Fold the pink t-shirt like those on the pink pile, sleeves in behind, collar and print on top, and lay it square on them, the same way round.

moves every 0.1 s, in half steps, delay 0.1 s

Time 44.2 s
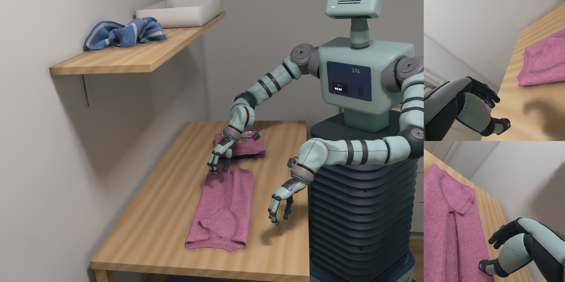C522 R497669586487599490425483435030t512518604i518561606m504561605e526640681 L537669507487599489577517562031t513482604i518439605m504439605e635632535

R493498519503480497500 L500494567504494499500
R494496521503480497500 L498494568503494497500
R494496524504478499500 L497492575503494497500
R494498524504476499500 L496492581504492499500
R494498524504476499500 L496494583506492498500
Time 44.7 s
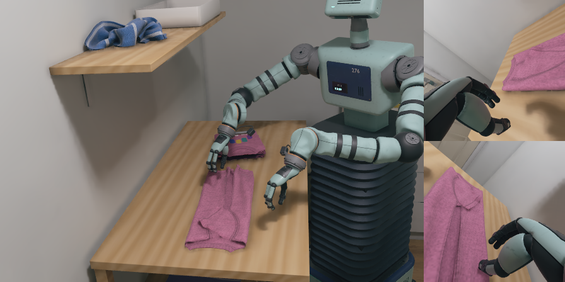C522 R495669592490599491439486422030t512518604i518561606m504561605e523636688 L536668526489599491573514566031t513482604i518439605m504439605e633637539

R493498525506474498500 L496496586505492496500e468514528
R494498527506472498500 L494496588505492496500
R496498525504472499500 L493496589506492498500
R496500525504472499500 L493494592504492499500
R497500527507472499500 L493496592504492499500
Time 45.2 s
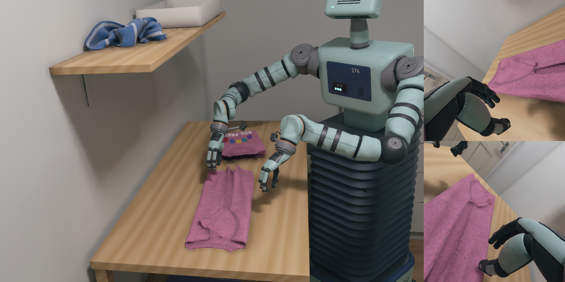C522 R493670599493600493460491409030t512518604i518561606m504561605e521632695 L535667550491599495568510573031t513482604i518439605m504439605e625643548

R498500525507472499500 L493496592506490498500
R497500524506472498500 L493496589505490496500e459510557
R499500523506470498500 L492498584505492496500
R499500523506472500500 L490498583504492499500
R501500523506472500500 L492498582504492499500
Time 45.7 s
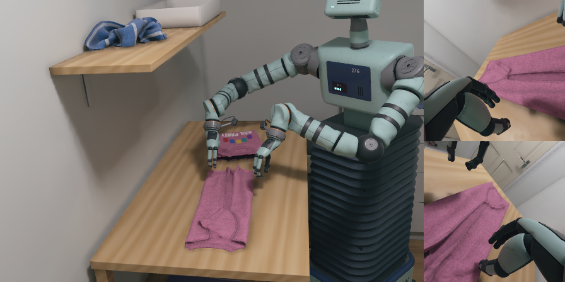C522 R492671606496600498487497401030t512518604i518561606m504561605e520628699 L532667575494600499561505579031t513482604i518439605m504439605e614647564

R503502521506472498500 L491498580503492497500
R503504519503476497500 L487506573502494496500e467486553
R502506517502476499500 L483514568500494497500e465470533
R502510517502478499500 L482520564500494497500e462462523
R503512516500480497500 L479524558500494497500e460456522
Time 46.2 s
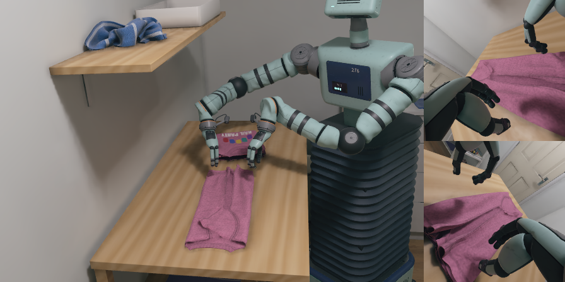C522 R492673612497600500512500401030t512518604i518561606m504561605e520628700 L528669597497600500556502583031t513482604i518439605m504439605e605646580

R503512513500480497500 L478526551500496497500e463454525
R505512512502482499500 L481524546500496497500e467454529
R505512512502484499500 L485520540502496499500e471458531
R504508510500488497500 L488514535502496499500e477464531
R504502505499494498500 L494506521e487478522
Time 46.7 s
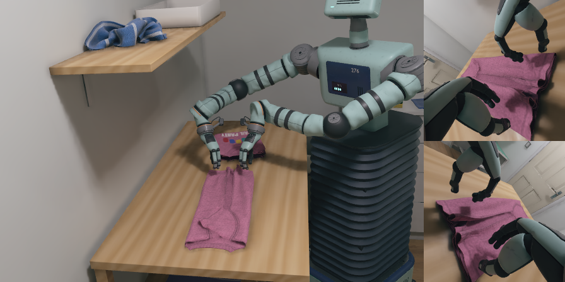C522 R492677615499600500530500405030t512518604i518561606m504561605e521630699 L521677611500600499551501586031t513482604i518439605m504439605e596634588

R503498500
hold
hold
hold
hold
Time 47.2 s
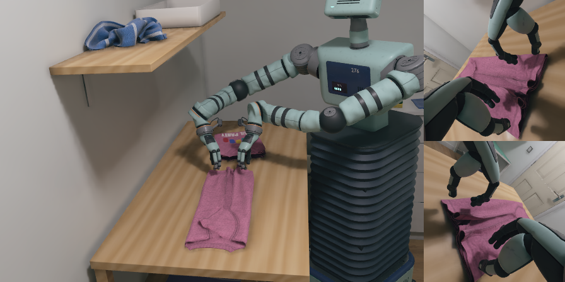C522 R492678616500600499533499406030t512518604i518561606m504561605e521631699 L520678613500600500551500586031t513482604i518439605m504439605e594632591

R504496499
R504496499501500502500
hold
hold
R503502500 L502504499
R503510500 L502510499e496492501
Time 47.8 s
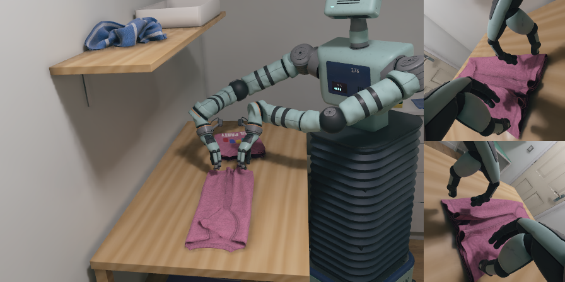C522 R492678616500600500533500406030t512518604i518561606m504561605e521631699 L520678613500600500551500586031t513482604i518439605m504439605e594632591

R503516497 L502514499e496490501
R503520497 L500520497e498492504
R502520499 L502520499e498494504
R502520499 L503518497e498496504
R502516499 L502516499e498494507
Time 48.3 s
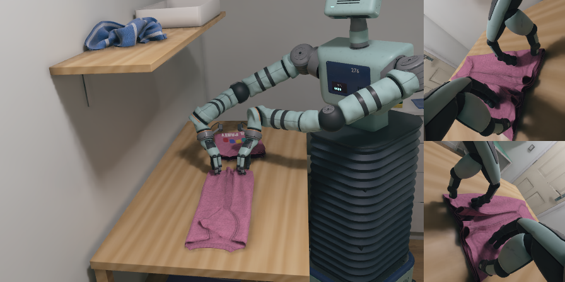C522 R492683616500600500533500406030t512518604i518561606m504561605e522633697 L520684613500600500551500586031t513482604i518439605m504439605e594630591

R502510499 L502512499e497494505
R503506500 L504506499e498498504
Rt501500500
Ri500501499 L502506499
hold
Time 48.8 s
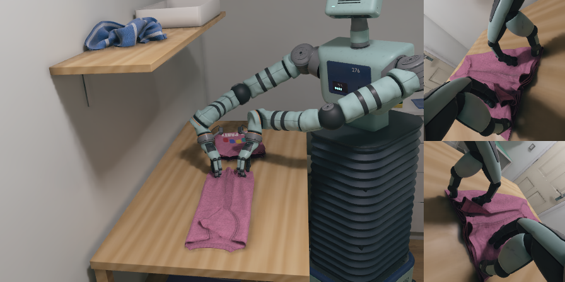C522 R492686615500600500533500405030t512518604i518560606m504561605e522635696 L520686613500600499551501586030t513482604i518439605m504439605e593629592

Rt501503500i500496500m500497500 Lt500498500i500502500m500502500
Rt501505500i500496500m500495500 Lt500495500i500504500m500504500
Lm500504500
Rt500505500i500495500m500495500 Lt500496500m500504500
Rt500505500m500495500 Lt500496500i500499500m500504500
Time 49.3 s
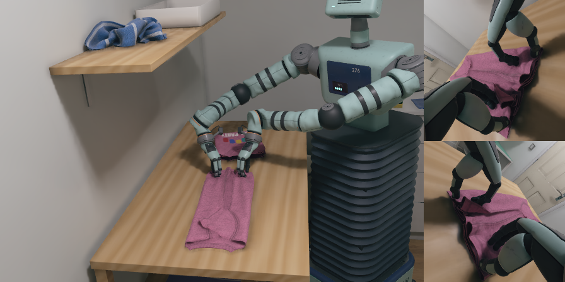C522 R492686615500600500533500405024t513520604i518557605m504557605e522635696 L519686612499600499551501586024t513478604i518441605m504442605e593629592

Ri500496500 Lt500496500m500504500
Rt500505500i500495500m500495500 Lm500504500
Rt500505500i500495500m500495500 Lt499496500i500498501m500505500
Rt500506500i500495500m500495500 Lt499496500m500505500
Rt500506500i500494500m500495500 Lt500496500m500505500
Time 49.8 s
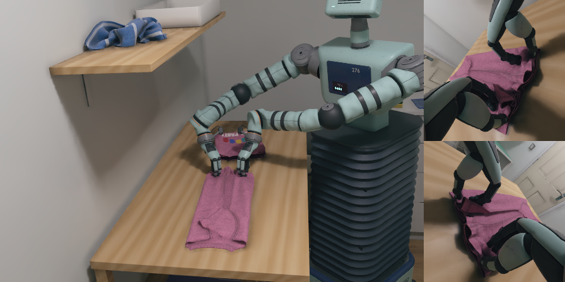C522 R492686615499600500533500405014t512524605i518551606m504551605e522635696 L519686613500600499551501586017t513473605i518440605m504446605e593629592

Rt500507500i500494500m500495500 Lt500496500m500506500
Rt500507500i500494500m500495500 Lt500495500
Rt500508499i500493499m500494499 Lm500501499
Rt501503499i500493499m500494500 Lt500495500
Ri500493498m500494500 Lt500495500
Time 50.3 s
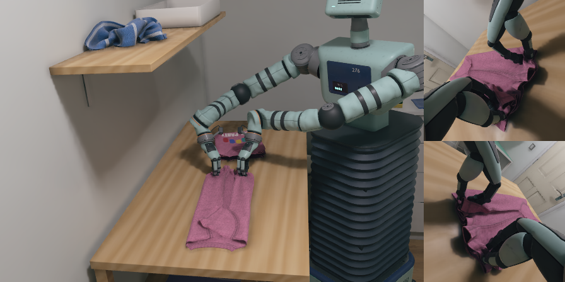C522 R492686615499600500533500405003t512529606i518545606m504545606e522635696 L519686613500600499551501586010t513468605i517441605m504449606e593629592

Ri500494498m500494499 Lt500495500
Rt501508498i499497499m500498498 Lt500494500
Rt501516495i498494497m500497497 Li500499500
R501504502t502523492i498490495m500495496 Lt501491497i500504500m500504499
Rt503524491i499488494m500493496 Lt501484493i500511498m500508498
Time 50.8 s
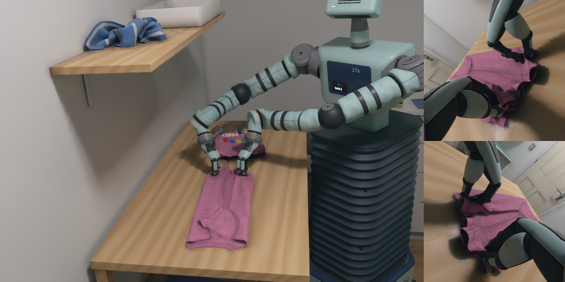C522 R492686615499600500533500405001t512529605i517542605m503543605e522635696 L519686613500600499551501586005t513462605i517440605m504448605e593629592

Lt502480491i500514497m500509497
Lm500509497
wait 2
Lm501507497
Li499511497
hold
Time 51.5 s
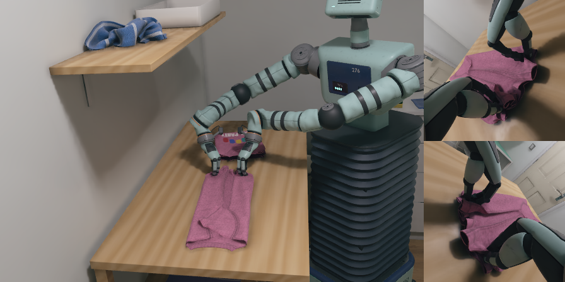C522 R492686615500600500533500405000t511530605i514542605m502543605e522635696 L519686613500600499551501586000t515457604i518444604m503453605e593629592

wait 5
R502492499 L505494496
R502482496500502500500 L505484493e495488486
R501472492 L506474492e491474481
R503462492500504500500 L508464491e491468478
R505458493500504500500 L508456491e491464478
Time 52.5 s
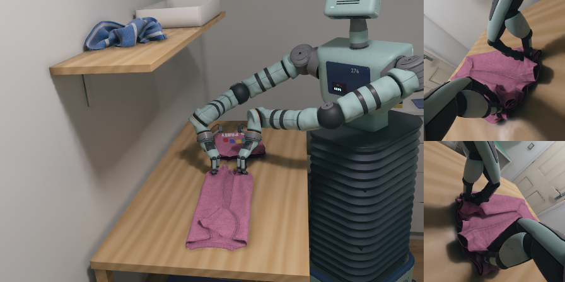C522 R491683614500600500532500405000t511530605i514542605m502543605e522633696 L519684612500600500551500586000t515457603i517445604m503454604e592627589

R503456492500504500500 L506456489500498500500e491460481
R502456490500504500500 L505456488e491458481
R501458492500506500500 L505456488e493456483
R502460490 L505460488e494458484
R503462492500504500500 L505462490500498500500e498468489
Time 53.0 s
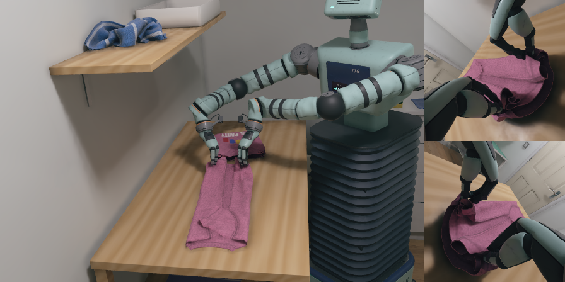C522 R491672612500600500527500404000t511530605i514542605m502543605e519628697 L520672608500600500550500587000t515457603i517445604m503454604e590615582

R502468493 L506468492e498482494
R502474496500502500500 L505474493
R503486497 L505484496
hold
R503496500
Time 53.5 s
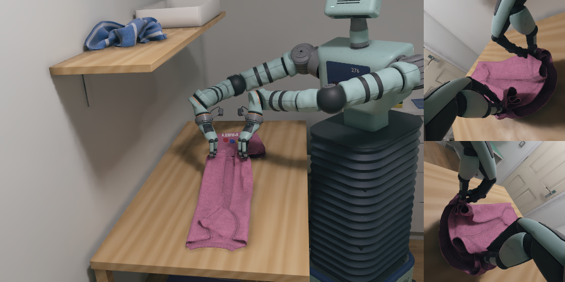C522 R491665610500600500525500403000t511530605i514542605m502543605e518624696 L521665606500600500549500587000t515457603i517445604m503454604e590609579

hold
hold
hold
L504498499
R504498499
L504498499
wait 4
B501501500
B506506500
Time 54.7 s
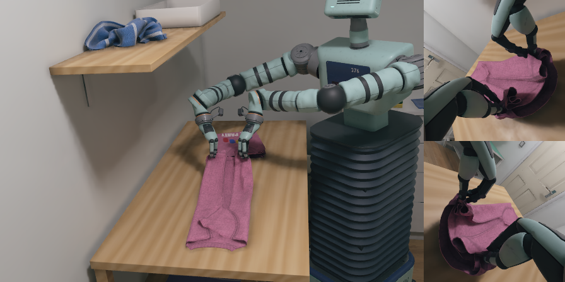C522 R491665610500600500525500403000t511530605i514542605m502543605e518624696 L521665606500600500549500587000t515457603i517445604m503454604e590609579

B515513500
B523521500
B531528500
B537534500
B541538500
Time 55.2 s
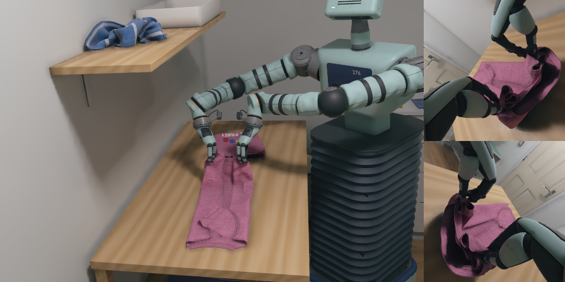C522 R489665597500600500525500403000t511530605i514542605m502543605e516624682 L519665594500600499549500587000t515457603i517445604m503454604e588610566

B545541500
B547542500
R503496500 B547543500
B545542500
B543539500
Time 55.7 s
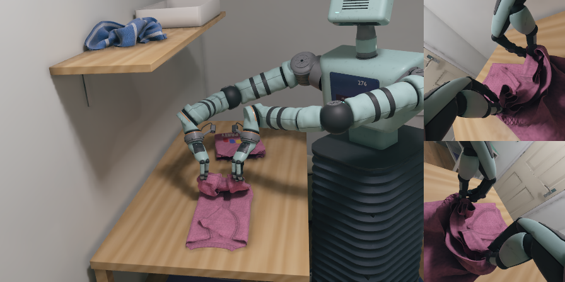C522 R484665564500600500525500403000t511530605i514542605m502543605e510624649 L513666560500600500549500587000t515457603i517444604m503454604e582610533

B538534500
B532529500
B525523500
B517515500
B508508500
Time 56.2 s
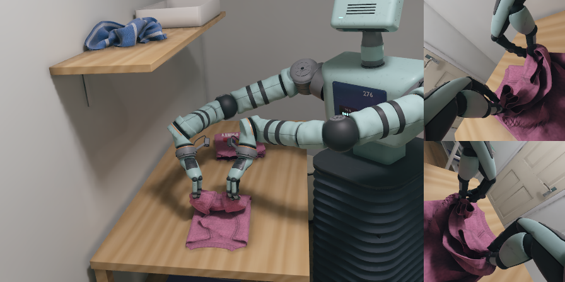C522 R479665537500600500525500403000t511530605i514542605m502543605e506624624 L509666533500600500549500587000t515457603i517444604m503454604e577609507

hold
hold
hold
hold
hold
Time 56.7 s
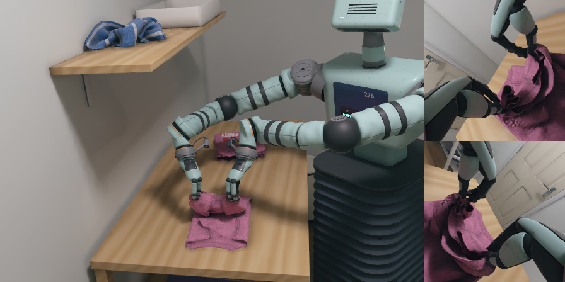C522 R479665536500600500525500403000t511530605i514542605m502543605e506624621 L509665532500600499549501587000t515457603i517445604m503454604e577609504

hold
hold
hold
hold
hold
